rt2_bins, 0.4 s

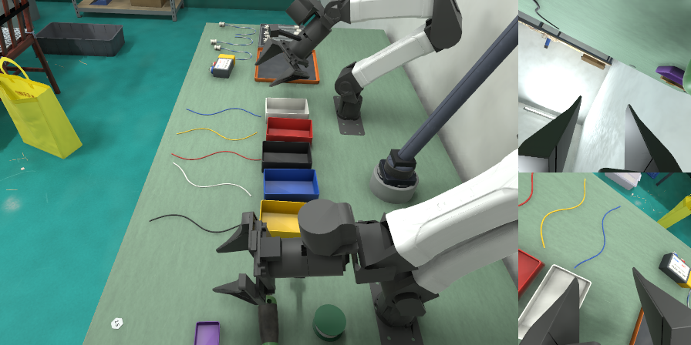R 309 -307 920, 63 3 -77, 55 -72 42, 75. L 362 288 884, 97 -3 -22, -3 97 -24, 62. Camera 299 598 1406, 2 -72 -69, -100 -4 2

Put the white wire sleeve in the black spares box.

0 128 128 128 128 128 128 0 157 63 147 144 168 100 95
